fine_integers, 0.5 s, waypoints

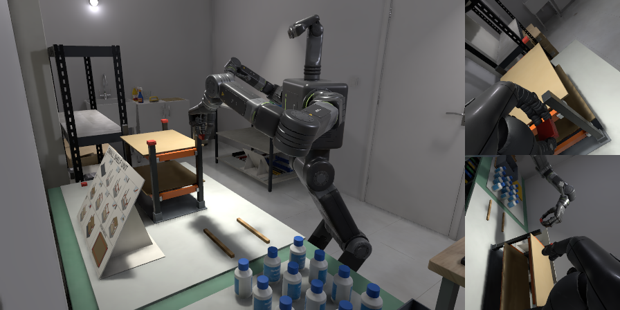R 301 -373 409, 46 29 -84, -6 95 30, 96, tips 15 -12 123, 23 106 124, 7 106 125, -10 40 66, -21 39 59. L 423 128 333, 10 -9 -99, -42 90 -13, 21, tips 15 -29 124, 23 -64 125, 6 -65 125, -10 -41 57, -21 -38 54. Base. Camera 463 1211 598, -12 -95 -30, -99 13 0
30142,-37288,40940,141,26218,4241,9600,1479,-1239,12286,2336,10575,12429,658,10613,12513,-1005,4022,6575,-2120,3866,5932,42312,12788,33308,-6603,29852,-1759,2082,1531,-2853,12413,2326,-6407,12519,578,-6464,12484,-960,-4082,5748,-2061,-3774,5435,0,0,0

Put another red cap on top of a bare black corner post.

30310,-37419,40860,147,26227,4262,9600,1558,-1237,12280,2330,10575,12440,663,10631,12510,-1013,4026,6592,-2098,3856,5915,44104,6151,33951,-7283,30503,-125,623,1712,-4792,11831,2230,-5444,12240,555,-5656,12197,-977,-4106,5733,-2043,-3821,5421,5,1,0
